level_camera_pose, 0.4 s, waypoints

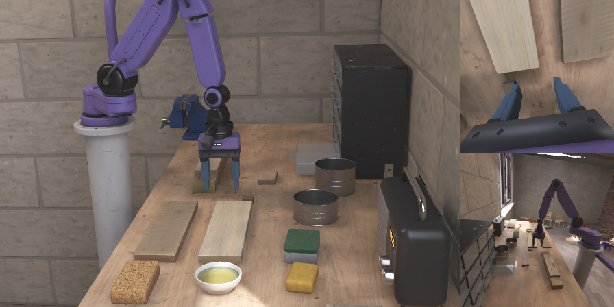R -41 514 1384, 0 100 0, -100 1 9, 60. Camera 565, -1 30 95, 100 4 0
R490628596500600500400501509060

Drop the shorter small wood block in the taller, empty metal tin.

R504628596
